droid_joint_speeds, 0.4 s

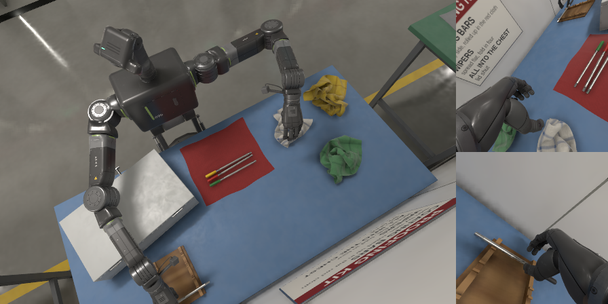R joints 80 28 -76 41 66 -38 14, 758 -290 910, 21 2 -98, 98 5 21, 26, tips 15 27 124, 23 68 125, 6 67 126, -10 40 66, -22 39 59. L joints 93 95 -77 116 98 -65 -3, 384 402 1042, 0 -1 -100, -91 42 0, 60, tips 15 -9 124, 21 -84 126, 4 -85 125, -12 -85 122, -27 -83 111. Torso joints 285. Base. Camera 741 12 2019, -36 13 -92, 47 88 -6

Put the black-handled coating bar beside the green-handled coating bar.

[-0.05, -0.06, -0.11, -0.16, 0.15, 0.16, -0.10, 0.73, 0.000, 0.000, 0.000, 0.000, 0.000, 0.000, 0.000, 0.000, 0.000, 0.000, 0.000, 0.000, 0.000, 0.000, 0.000, 0.00, 0.00, 0.00, 0.00, 0.00, 0.00, 0.00, 0.37, 0.000, 0.000, 0.000, 0.000, 0.000, 0.000, 0.000, 0.000, 0.000, 0.000, 0.000, 0.000, 0.000, 0.000, 0.000, 0.001, 0.000, 0.000, 0.000]
